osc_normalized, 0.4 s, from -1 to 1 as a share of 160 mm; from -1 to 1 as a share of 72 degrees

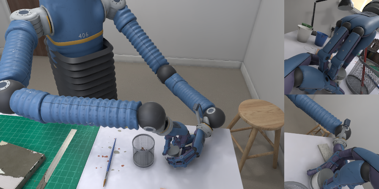R 896 -50 63, 0 0 -100, 18 98 0, 47, tips 10 10 145, 25 70 142, 8 74 142, -9 36 58. L 885 -48 24, -48 -79 -37, -85 52 0, 44, tips 12 -19 146, 24 -77 143, 7 -80 144, -10 -36 58. Camera 1272 -468 735, -63 48 -61, 61 79 -1

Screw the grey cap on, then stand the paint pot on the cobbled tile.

[-0.009, 0.000, 0.017, -0.007, 0.001, 0.007, 0.15, -0.029, -0.096, -0.018, 0.010, 0.046, 0.008, 0.007, 0.059, 0.006, 0.000, 0.000, 0.000, 0.001, -0.001, -0.001, 0.000, 0.000, 0.000, 0.56, 0.008, -0.002, 0.004, 0.000, 0.000, 0.000, 0.000, 0.000, 0.000, 0.000, 0.000, 0.000]
